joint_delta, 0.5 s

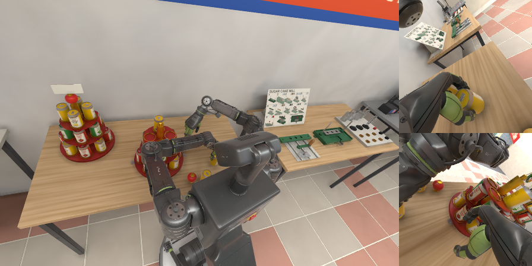R joints 83 36 -77 76 117 -84 -72, 502 -133 141, 1 1 -100, -34 94 0, 63, tips 15 7 124, 24 86 125, 6 86 126, -10 40 66, -21 40 59. L joints 81 -3 -93 93 76 -52 8, 325 -215 78, -1 1 -100, 0 100 1, 45, tips 15 -13 124, 24 -73 126, 6 -74 125, -10 -41 58, -21 -41 52. Torso joints 361. Base. Camera -124 352 972, 53 -46 -71, -50 -85 17

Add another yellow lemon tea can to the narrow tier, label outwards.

R500500500500500500500501i500500500r500500500l499500500 L592577586597553415583485t501493499i499504499m500503499r500499499l500499500 B500500500
